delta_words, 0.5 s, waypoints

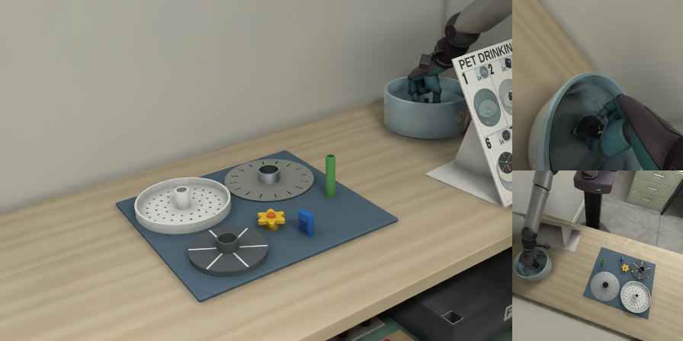R 396 584 1464, 19 98 7, -60 6 80, 18, tips 16 23 124, 15 69 125, 6 45 63, -10 43 56, -22 42 51. Base. Camera 636, -2 45 89, 100 5 0

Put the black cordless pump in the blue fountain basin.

R down 10 tipaway 0 close 15t502521494i503480494m500500500r500500500l501499501 B500501500
